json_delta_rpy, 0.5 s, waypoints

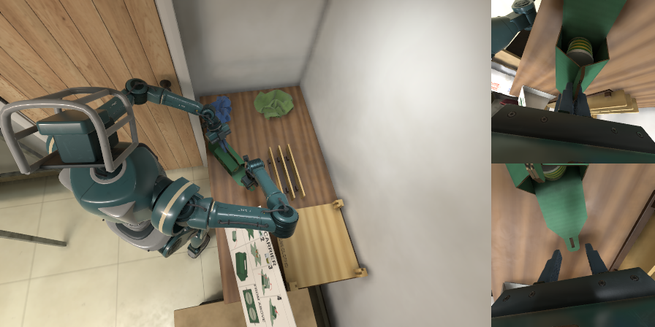R 357 -324 51, -1 0 -100, 93 -35 -1, 45. L 430 -128 103, -21 -54 -81, 93 -36 -1, 5. Base. Camera -24 -460 1179, 37 18 -91, 51 -86 4

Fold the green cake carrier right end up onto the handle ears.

{"right": {"position": {"x": 0.4, "y": 0.3, "z": 1.0}, "rotation": {"roll": 0.0, "pitch": -0.1, "yaw": 0.0}}, "left": {"position": {"x": -0.3, "y": 0.2, "z": 1.6}, "rotation": {"roll": 0.2, "pitch": 0.1, "yaw": -0.2}, "grip": 0.00}, "base": {"forward": 0.0, "left": 0.1, "turn_left": 0.0}}
